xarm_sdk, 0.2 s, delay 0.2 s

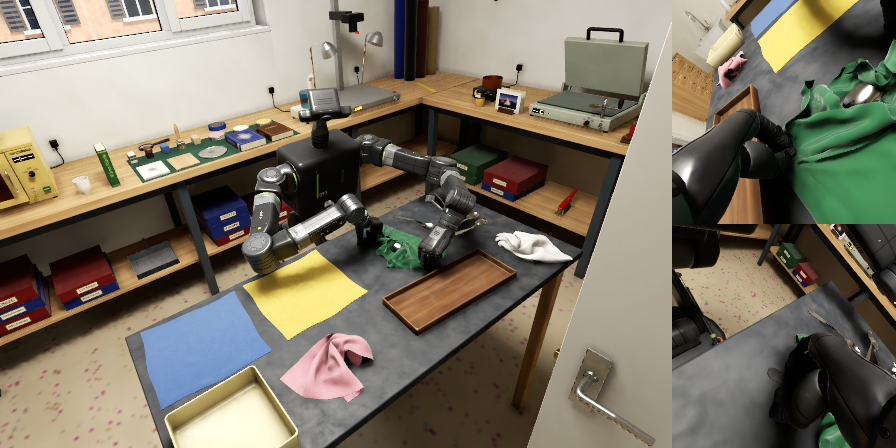R 346 -32 -3, 0 -1 -100, -31 95 0, 15, tips 17 26 107, 17 68 108, 6 44 74, -10 40 66, -22 39 59. L 594 15 14, 0 -1 -100, 0 100 -1, 0, tips 16 -50 122, 24 -50 124, 6 -49 124, -10 -43 56, -22 -42 51. Base. Camera 1252 -754 823, -70 46 -54, 59 80 -8
right.set_servo_cartesian([346.1, -32.0, -3.5, -179.8, -0.3, -161.9])
right.set_gripper_position(130)
right.move_thumb(16.8, 26.0, 106.6)
right.move_index(17.3, 67.6, 107.6)
right.move_middle(6.2, 43.7, 74.5)
right.move_ring(-10.3, 40.4, 65.6)
right.move_little(-21.8, 39.3, 59.3)
left.set_servo_cartesian([593.7, 14.7, 13.6, -179.7, 0.1, 179.8])
left.set_gripper_position(0)
left.move_thumb(15.8, -49.7, 121.8)
left.move_index(24.4, -50.1, 124.1)
left.move_middle(6.4, -48.8, 123.9)
left.move_ring(-10.2, -43.4, 55.9)
left.move_little(-21.8, -42.0, 51.1)
base.move(0.0, 0.0, 0.0)

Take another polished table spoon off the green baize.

right.set_servo_cartesian([346.7, -32.0, -3.5, -179.8, -0.3, -161.9])
right.set_gripper_position(50)
right.move_thumb(17.8, 30.7, 106.5)
right.move_index(18.0, 58.9, 107.7)
right.move_middle(6.8, 43.7, 74.0)
right.move_ring(-10.4, 40.4, 65.7)
right.move_little(-21.3, 38.9, 58.9)
left.set_servo_cartesian([594.7, 15.8, 5.5, -180.1, 0.1, 179.9])
left.move_thumb(19.7, -75.3, 106.8)
left.move_index(19.9, -37.4, 117.9)
left.move_middle(4.2, -35.6, 115.7)
left.move_ring(-10.6, -42.9, 56.4)
left.move_little(-21.4, -41.9, 51.4)
base.move(-0.1, 0.0, 0.0)
